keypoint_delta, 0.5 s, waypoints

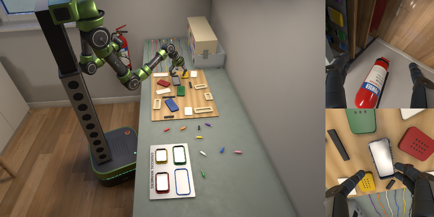R 65 881 1366, -2 99 12, -100 -3 7, 64, tips 0 -41 145, 12 40 147, -12 40 146. L -429 948 1726, 18 88 44, -89 33 -30, 126, tips 0 75 145, 12 -74 147, -12 -74 147. Base. Camera 1813, -4 67 75, 100 6 0

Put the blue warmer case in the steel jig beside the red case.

R484502517511498486502505456t500500500i500500500 L500500500500500500500500500 B500500500
